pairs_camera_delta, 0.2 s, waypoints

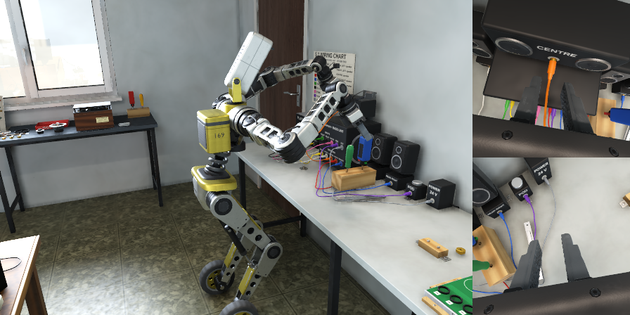R 483 -81 1372, 60 76 25, -1 33 -94, 26. L 503 -292 1820, 57 70 44, 33 30 -90, 26. Base. Camera 698, -4 -94 -33

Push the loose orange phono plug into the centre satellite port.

R: position x=+0 y=+0 z=+0 grip=+1 | L: position x=-42 y=-26 z=-11 rotation rx=+0.0 ry=+0.1 rz=-0.1 | base forward=+0 left=+0 turn_left=+0.0
